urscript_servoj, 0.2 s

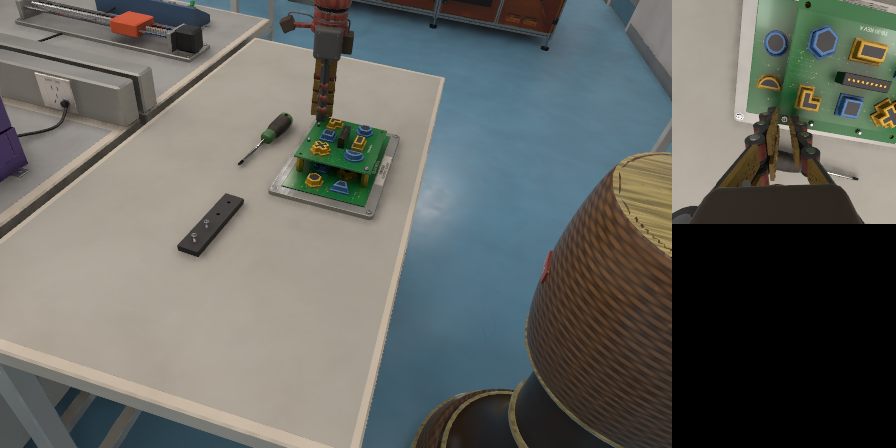R joints 14 40 26 67 0 46 142, 709 -162 71, 0 0 -100, -40 92 1, 13. Torso joints 261. Camera 335 660 531, 27 -71 -65, -90 -43 11
servoj([0.2371, 0.7068, 0.4601, 1.1760, 0.0069, 0.7964, 2.4856])
rq_move(230)
set_torso([0.261])

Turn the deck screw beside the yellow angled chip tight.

servoj([0.2342, 0.6978, 0.4672, 1.1860, 0.0084, 0.7827, 2.0512])
rq_move(255)
